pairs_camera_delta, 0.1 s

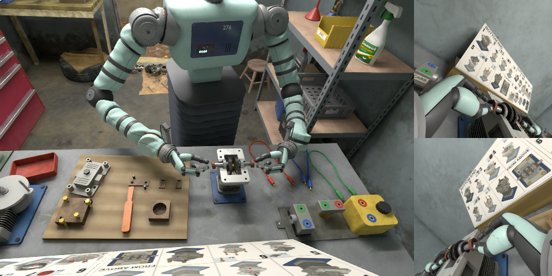R -5 82 685, 100 2 7, 3 72 -69, 1, tips 13 29 104, 14 49 105, 5 36 63. L 162 78 702, -99 6 -14, -14 -72 68, 1, tips 13 -29 104, 13 -49 105, 5 -37 62. Base. Camera 678, 6 -69 -72

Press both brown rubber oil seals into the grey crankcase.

R: position x=+5 y=+0 z=+1 grip=+1 thumb thumb_x=+0 thumb_y=+0 thumb_z=+0 index index_x=+0 index_y=+0 index_z=+0 middle middle_x=+0 middle_y=+0 middle_z=+0 | L: position x=-5 y=+0 z=-1 grip=+1 thumb thumb_x=-1 thumb_y=+1 thumb_z=+0 index index_x=+0 index_y=+0 index_z=+0 middle middle_x=+0 middle_y=+0 middle_z=+0 | base forward=+0 left=+0 turn_left=+0.0
